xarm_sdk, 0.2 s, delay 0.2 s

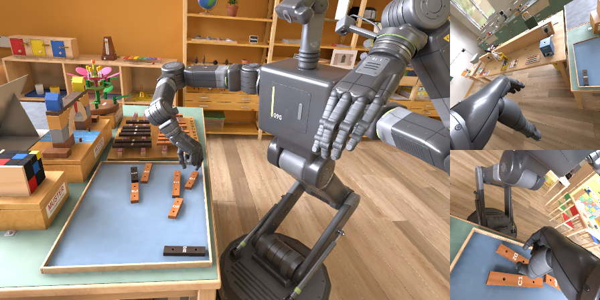R 342 -201 68, 0 0 -100, -64 77 0, 17, tips 15 24 124, 15 70 125, 6 43 74, -10 40 66, -21 39 59. L 416 343 402, 0 0 -100, -100 0 0, 96, tips 15 12 123, 21 -106 124, 4 -106 125, -13 -107 122, -28 -104 102. Base. Camera 862 548 586, -60 -67 -44, -76 65 7
right.set_servo_cartesian([342.3, -201.4, 68.3, -179.9, -0.3, -140.3])
right.set_gripper_position(150)
right.move_thumb(15.2, 24.3, 124.4)
right.move_index(15.2, 69.5, 125.1)
right.move_middle(5.9, 43.0, 73.9)
right.move_ring(-9.7, 40.1, 66.2)
right.move_little(-21.1, 39.4, 59.2)
left.set_servo_cartesian([416.4, 342.7, 402.1, 179.9, -0.1, -89.9])
left.set_gripper_position(850)
left.move_thumb(15.1, 12.0, 123.1)
left.move_index(21.1, -105.7, 124.2)
left.move_middle(4.0, -106.2, 125.3)
left.move_ring(-12.5, -106.9, 121.5)
left.move_little(-28.1, -104.4, 102.2)
base.move(0.0, 0.0, 0.0)

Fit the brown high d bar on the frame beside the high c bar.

right.set_servo_cartesian([339.8, -194.5, 45.7, -180.2, -0.1, -139.3])
right.move_thumb(15.1, 23.9, 124.4)
right.move_index(15.1, 68.8, 125.1)
right.move_middle(5.8, 43.2, 73.6)
right.move_ring(-9.7, 40.2, 65.6)
right.move_little(-21.7, 39.7, 58.9)
left.set_servo_cartesian([416.0, 342.1, 402.2, 179.9, -0.1, -89.9])
base.move(0.0, 0.1, 0.0)
